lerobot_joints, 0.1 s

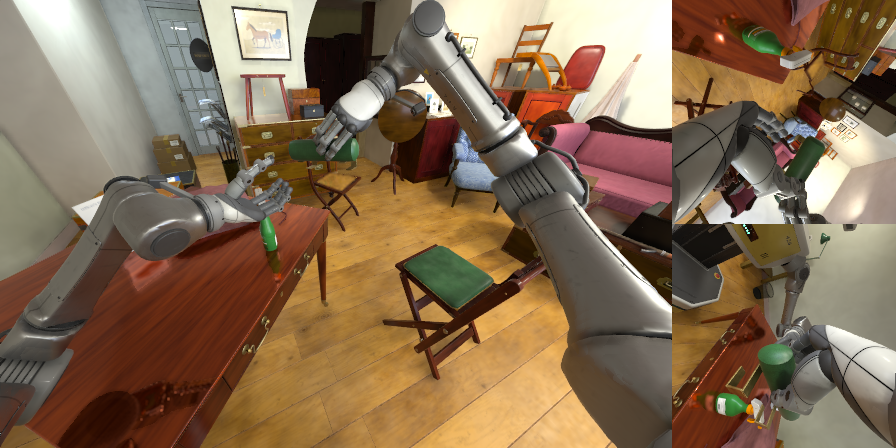R joints 83 47 -29 84 125 -92 -88, 649 -77 1009, 37 51 -78, -80 60 1, 30, tips 14 24 134, 26 70 135, 7 72 136, -11 66 131. L joints 45 43 -15 122 -128 56 4, 619 52 973, 54 -71 45, -49 17 85, 68, tips 12 -9 133, 25 -93 135, 7 -93 135, -11 -93 131. Torso joints 444. Base. Head -9 34. Camera 144 -12 1160, 81 -12 -57, -15 -99 0
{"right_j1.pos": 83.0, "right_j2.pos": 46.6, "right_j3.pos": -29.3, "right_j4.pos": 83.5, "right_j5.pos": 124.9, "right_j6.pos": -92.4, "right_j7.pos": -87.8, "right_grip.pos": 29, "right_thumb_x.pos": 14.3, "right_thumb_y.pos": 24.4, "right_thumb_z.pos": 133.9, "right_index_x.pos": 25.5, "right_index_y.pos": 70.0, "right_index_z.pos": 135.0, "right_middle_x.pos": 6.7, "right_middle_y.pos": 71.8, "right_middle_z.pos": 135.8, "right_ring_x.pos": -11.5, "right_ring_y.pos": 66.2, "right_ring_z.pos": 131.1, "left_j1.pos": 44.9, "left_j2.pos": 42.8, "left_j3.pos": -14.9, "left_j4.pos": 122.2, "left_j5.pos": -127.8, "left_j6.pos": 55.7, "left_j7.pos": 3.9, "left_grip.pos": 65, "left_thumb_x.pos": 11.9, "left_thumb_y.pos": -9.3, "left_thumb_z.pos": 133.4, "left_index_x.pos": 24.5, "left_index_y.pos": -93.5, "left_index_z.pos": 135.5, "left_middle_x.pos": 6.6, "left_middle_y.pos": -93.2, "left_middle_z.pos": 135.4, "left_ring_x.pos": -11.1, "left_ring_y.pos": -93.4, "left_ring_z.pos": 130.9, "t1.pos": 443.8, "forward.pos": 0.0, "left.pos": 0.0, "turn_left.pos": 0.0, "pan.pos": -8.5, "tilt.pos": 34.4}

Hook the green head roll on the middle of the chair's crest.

{"right_j1.pos": 82.1, "right_j2.pos": 51.7, "right_j3.pos": -31.2, "right_j4.pos": 88.6, "right_j5.pos": 122.5, "right_j6.pos": -92.3, "right_j7.pos": -81.9, "right_grip.pos": 14, "right_thumb_x.pos": 15.4, "right_thumb_y.pos": 55.6, "right_thumb_z.pos": 124.2, "right_index_x.pos": 22.9, "right_index_y.pos": 53.5, "right_index_z.pos": 129.8, "right_middle_x.pos": 6.1, "right_middle_y.pos": 59.7, "right_middle_z.pos": 130.7, "right_ring_x.pos": -11.1, "right_ring_y.pos": 61.9, "right_ring_z.pos": 129.7, "left_j1.pos": 41.1, "left_j2.pos": 45.2, "left_j3.pos": -13.2, "left_j4.pos": 124.5, "left_j5.pos": -126.0, "left_j6.pos": 53.9, "left_j7.pos": 3.0, "left_grip.pos": 65, "left_thumb_x.pos": 11.3, "left_thumb_y.pos": -9.3, "left_thumb_z.pos": 133.3, "left_index_x.pos": 24.5, "left_index_y.pos": -93.1, "left_index_z.pos": 135.6, "left_middle_x.pos": 6.6, "left_middle_y.pos": -93.6, "left_middle_z.pos": 135.1, "left_ring_x.pos": -11.0, "left_ring_y.pos": -93.8, "left_ring_z.pos": 130.9, "t1.pos": 444.0, "forward.pos": 0.1, "left.pos": 0.0, "turn_left.pos": 0.0, "pan.pos": -8.4, "tilt.pos": 34.5}
